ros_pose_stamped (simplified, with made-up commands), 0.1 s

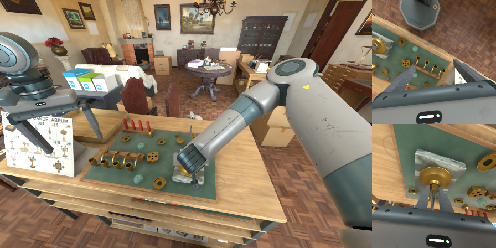R 521 3 934, 57 1 -82, -3 100 0, 27. L 419 384 1148, 0 0 -100, -50 87 0, 128. Base. Camera 143 6 1445, 80 3 -60, 4 -100 0
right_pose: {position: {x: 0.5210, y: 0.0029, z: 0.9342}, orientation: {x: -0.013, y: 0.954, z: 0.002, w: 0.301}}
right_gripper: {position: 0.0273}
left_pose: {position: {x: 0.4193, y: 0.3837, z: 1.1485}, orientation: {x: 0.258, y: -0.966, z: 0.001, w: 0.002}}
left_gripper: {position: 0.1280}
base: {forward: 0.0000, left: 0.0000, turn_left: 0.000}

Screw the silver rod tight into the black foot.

right_pose: {position: {x: 0.5190, y: 0.0028, z: 0.9344}, orientation: {x: -0.005, y: 0.954, z: -0.001, w: 0.301}}
right_gripper: {position: 0.0464}
left_pose: {position: {x: 0.4191, y: 0.3838, z: 1.1486}, orientation: {x: 0.258, y: -0.966, z: 0.001, w: 0.001}}
base: {forward: -0.0001, left: 0.0002, turn_left: 0.000}
